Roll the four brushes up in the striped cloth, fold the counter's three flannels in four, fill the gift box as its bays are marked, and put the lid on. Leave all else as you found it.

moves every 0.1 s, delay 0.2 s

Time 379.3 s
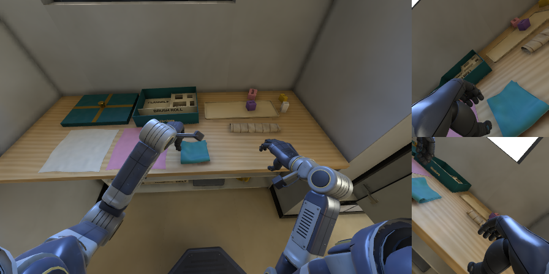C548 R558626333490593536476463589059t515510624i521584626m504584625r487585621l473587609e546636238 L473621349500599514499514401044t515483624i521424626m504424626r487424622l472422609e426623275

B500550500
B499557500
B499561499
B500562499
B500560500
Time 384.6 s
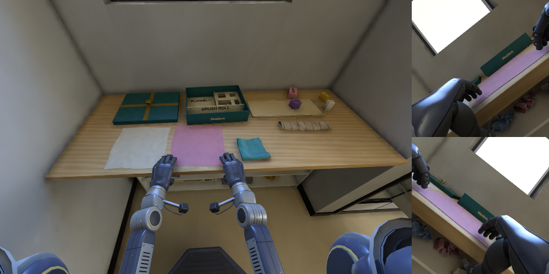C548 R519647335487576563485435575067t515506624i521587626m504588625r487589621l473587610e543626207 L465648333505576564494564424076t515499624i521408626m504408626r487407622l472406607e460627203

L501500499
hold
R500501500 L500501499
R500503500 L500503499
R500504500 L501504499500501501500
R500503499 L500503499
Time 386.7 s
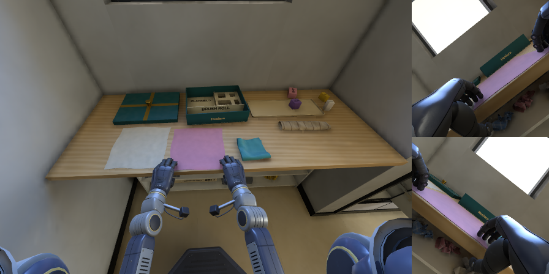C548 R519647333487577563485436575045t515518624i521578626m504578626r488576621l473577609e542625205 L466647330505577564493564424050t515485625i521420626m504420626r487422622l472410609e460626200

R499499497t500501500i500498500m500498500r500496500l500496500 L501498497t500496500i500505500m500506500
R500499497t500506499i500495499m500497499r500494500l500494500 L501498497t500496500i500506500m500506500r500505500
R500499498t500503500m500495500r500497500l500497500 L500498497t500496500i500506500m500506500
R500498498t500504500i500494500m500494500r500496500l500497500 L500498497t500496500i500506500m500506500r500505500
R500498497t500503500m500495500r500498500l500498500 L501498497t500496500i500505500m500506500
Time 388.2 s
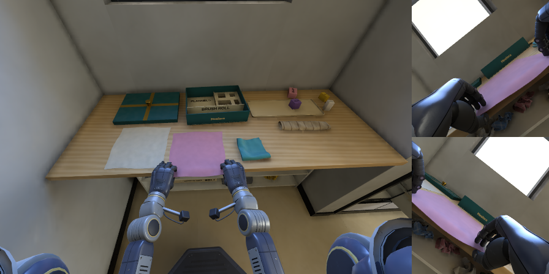C548 R519644329487577563485436575011t515534624i521559626m504560626r488559621l472561609e541623201 L467644326505577564493564424012t515467625i521440626m503440626r487441622l472409609e461623196

R500497498t502520493i499488496 L501497498t500495500i500507500m500507499r500506499
R500498498t501514494 L500498498t500495500i500507499m500507499r500506500
R500498499m500498499 L500498499t500495500i500506499m500506500r500505500
Rt502513494i499490496m501497499r500499500l501499500 Lt500495499i500506498m500506499r500505500
R500499500 Lt500492499m500506499
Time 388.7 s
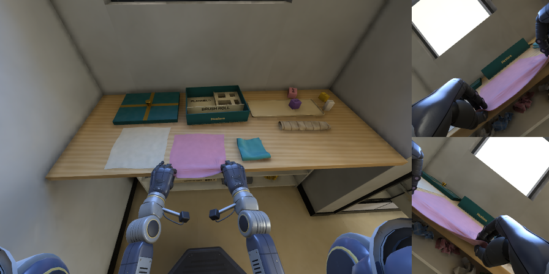C548 R519643328487577563485436575000t516543622i521556625m504554624r488552622l472554609e541622201 L467643325505577564493564424000t515462625i522448626m504447626r487449622l472409609e462622196

Ri500489496 Lt500494499i499503499m500502499
Ri500489496r500499500l500499500 Lt501487496i498507498m501503498
Lt502479491i498512495m501506496l501501500
Rt501513495 Lt503475489i498515494m501508496
hold
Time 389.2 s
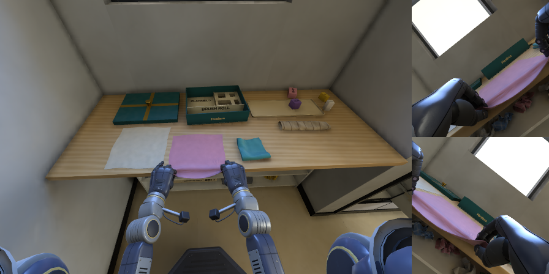C548 R519642329487577563485436575000t516544622i522556625m505553624r488551622l473553609e541622201 L467642325505577564493564424000t515461626i521449626m504450626r487453621l472409609e462622196

Rm500497499 Ll500502501
Ri499488496r500499500
Rm500496499l500499500
Rt501514494 Ll500499500
hold
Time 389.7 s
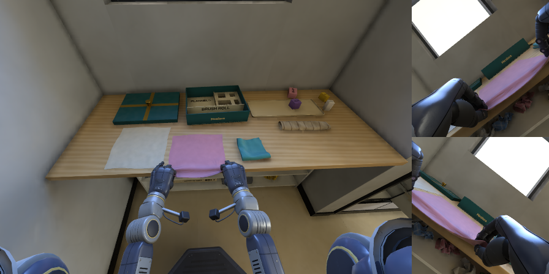C548 R519642329487577563485436575000t516543622i522555626m504553624r488550622l472552609e541622201 L467642325505577564493564424000t515461625i521451625m505451626r488453621l472412610e462622196

Ri498488495m500496498r500499500l500499500
R501500500
hold
R500500500t502515494
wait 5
Le494501500
Le490502500
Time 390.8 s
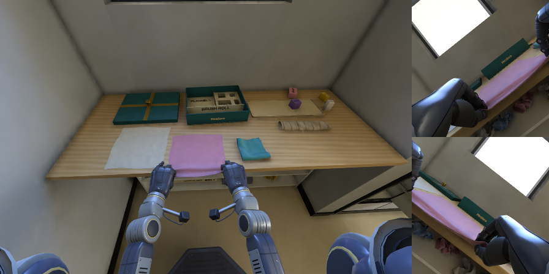C548 R519642329487577563485436575000t515544622i520556626m504553624r488549622l472551609e541622201 L467642325505577564493564424000t515461625i521451625m505451626r488453621l472411609e462622196

hold
Le495501500
Re509502501
hold
Re511503502
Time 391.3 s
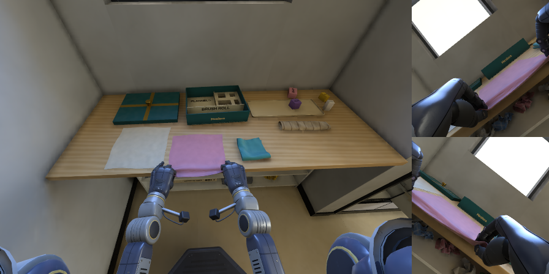C548 R519642329487577563485436575000t515544622i520556626m504553624r488549622l472551609e541622201 L467643325505577564493564424000t515461625i521451625m505451626r488453621l472411609e459623196

hold
Re510502502
Re512502502
Re511502502
Re510502502
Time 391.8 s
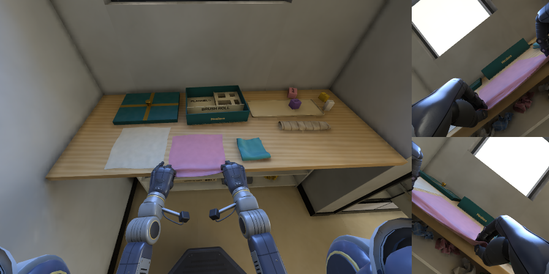C548 R519642329487577563485436575000t515544622i520556626m504553624r488549622l472551609e548624202 L467643325505577564493564424000t515461625i521451625m505451626r488453621l472411609e458623196

Re510502503
Re511502503
Re512502503
Re512502503
Re513502504
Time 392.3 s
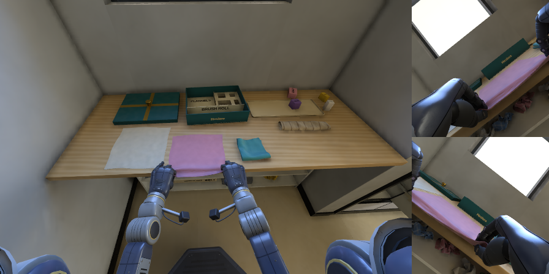C548 R519643329487577563485436575000t515544622i520556626m504553624r488549622l472551609e555625204 L467643325505577564493564424000t515461625i521451625m505451626r488453621l472411609e458623196

Re514502505
Re514502505
Re515502506
Re516502507
Re517501507
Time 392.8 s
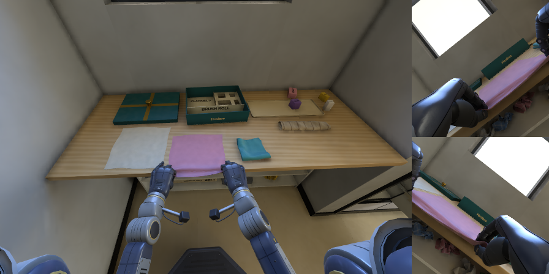C548 R519642329487577563485436575000t515544622i520556626m504553624r488549622l472551609e562626206 L467643325505577564493564424000t515461625i521451625m505451626r488453621l472411609e458623196

Re517501508
Re517501509
Re518500510
Re519500511
Re518500512
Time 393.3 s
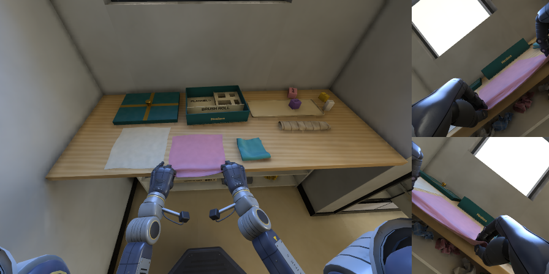C548 R519642329487577563485436575000t515544622i520556626m504553624r488549622l472551609e572626211 L467642325505577564493564424000t515461625i521451625m505451626r488453621l472411609e458623196

Re518499512
Re519498513
Re519498515
Re519498516
Re518497517
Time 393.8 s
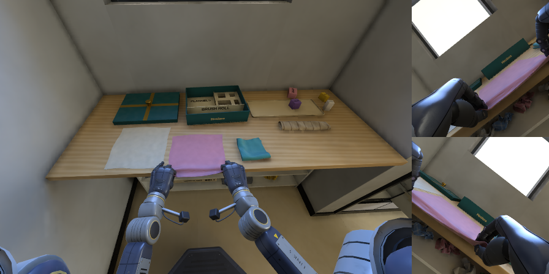C548 R519642329487577563485436575000t515544622i520556626m504553624r488549622l472551609e582626219 L467643325505577564493564424000t515461625i521451625m505451626r488453621l472411609e458623196

R500495501499500499500 L500495501498500500500
R500489503496500499500e502502511 L500489504496500500500
R500482506494500499500e496507515 L499482508494501501500e507509517
R499476507492501498500 L499476510491501501500e503515527
R498472506490502498500 L500473513490502501500e494521541
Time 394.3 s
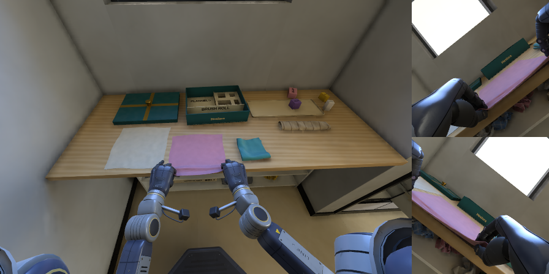C548 R519639330488580559484439578000t515544622i520556626m504553624r488549622l472551609e586626227 L467639327505579561493561421000t515461625i521451625m505451626r488453621l472411609e461625200

R498471505490503499500 L501471517490504502500
R498473503490506500500 L502472520490508503500
R498474502491509501500 L503475521491511504500
R498475501491510501500 L505476523492512505500
R500476500491510501500 L506476523492512505500
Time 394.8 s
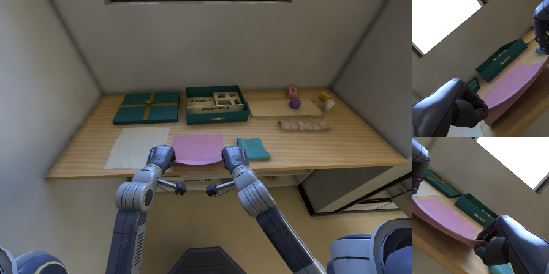C548 R518625332492589544490455589000t515544622i520556626m504553624r488549622l472551609e563636237 L468625335506589545483545412000t515460625i521450625m505451626r488453621l472411609e447636232

R500476500491511502500 L506475523492512505500
R500476500491511502500 L506475524492512504500
R500476499491510502500e434480523 L506475524492512504500t503476490
R499476499491510502500e439474522 L506475524493512505500
R497478499492511502500e451473521 L508476523494512505500
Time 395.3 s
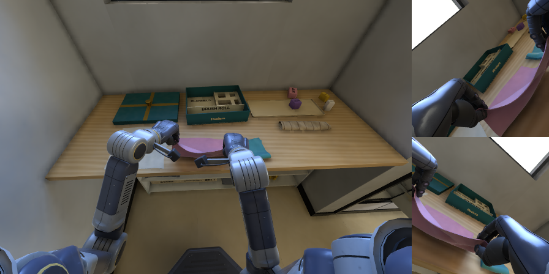C548 R519612332497596529510471595000t515544622i520556626m504553624r488549622l472551609e526632249 L471612348506596528459528413000t514460625i521450625m505450626r488453621l472411609e428626271

R496480499494512502500 L512478521496513504500
R496482498496513502500 L516482518498514504500
R495484497498514503500 L518485515500515504500
R494486497499514503500e480483503 L518486513501516504500
R494487497498514503500e477480498 L519487513502516503500
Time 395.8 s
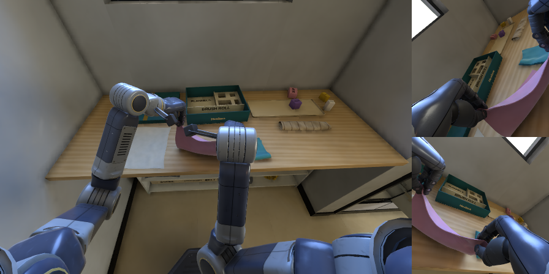C548 R517601331498598518533484593000t515544622i520556626m504553624r488549622l472551609e507619257 L477601360503598518436515425000t514460625i521451625m505450626r488453621l472411609e426609291

R493487498498514503500e476478496 L519487514502516503500
R492488498499514502500e477478494 L519487514501515504500
R493488497499514502500e479477494 L520487514501515504500
R493487497499514503500e480475494 L521487513501516503500
R493488497498514503500e481474495 L520487513501516503500
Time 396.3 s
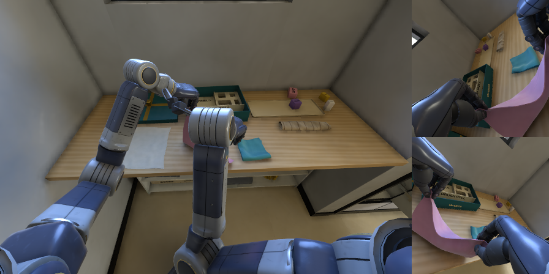C548 R512594330497599516558489581000t515544622i520556626m504553624r488549622l472551609e494607254 L487594368501598518415511448000t513460625i521451625m505450626r488453621l472411609e431595301

R493489497498514503500e483475495 L519488513501516504500
R493490497499514503500e485476495 L519488513502516504500
R492491497499514503500e487476495 L518489513502515504500
R490495497499512503500e489478494 L511494510501513503500
R486499497499509503500e491481491 L504500508501511503500
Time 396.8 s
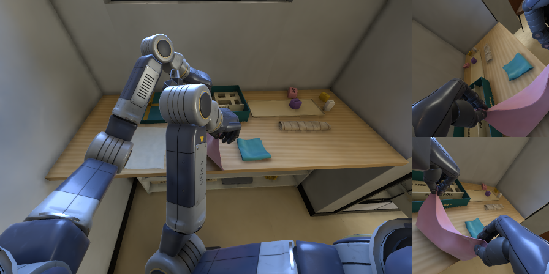C548 R508588329495599514578495562000t515544622i520556626m504553624r488549622l472551609e485593250 L498587376500598520403505477000t512460625i521451625m504450626r488453621l472411609e441579309

R481506497499506502500e493485485 L493509504502507502500
R477515497500502502500e496492482 L482516500502502502500
R475521497e500502484 L476522499
R475523497500500501500 L475522498501500501500
R476523498500500502500 L476522498502500502500
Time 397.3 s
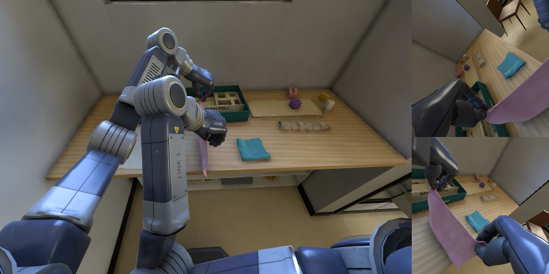C548 R497592328492599513585499552000t515544622i520556626m504553624r488549622l472551609e482588242 L494592379498598522400500490000t512460625i521451625m504450626r488453621l472411609e439580309

R477522498 L477523498
R478522498500500502500 L478522498501500501500
R478522498500500503500 L477522498501500502500
R477523498 L476522498
R476522498500500502500 L477522499
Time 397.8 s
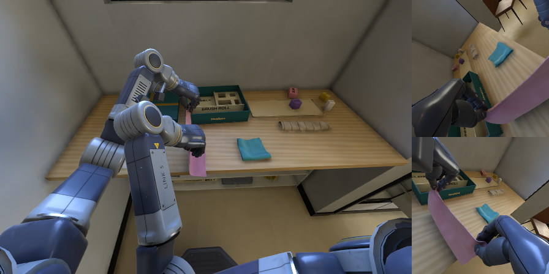C548 R484605327490599514585502552000t515544622i520556626m504553624r488549622l472551609e485593239 L481605379496597524400498490000t512460625i521451625m504450626r488453621l472411609e431590304

R478521498e501502498 L479521499501500502500
R481519498500500502500e501501498 L480519498
R485515497e501501500 L484515498
R489511498 L489511499500500501500
R494506499500499501500 L495506499
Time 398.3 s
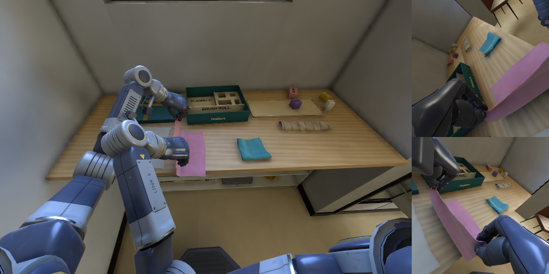C548 R471617326487598514585504552000t515544622i520556626m504553624r488549622l472551609e486595238 L468617378493597525401496490000t512460625i521451625m504450626r488453621l472411609e426597299

R499502499 L498502499
hold
hold
R505500499500502501500 L506501499501501502500
R510502500499504503500 L510503500501501503500
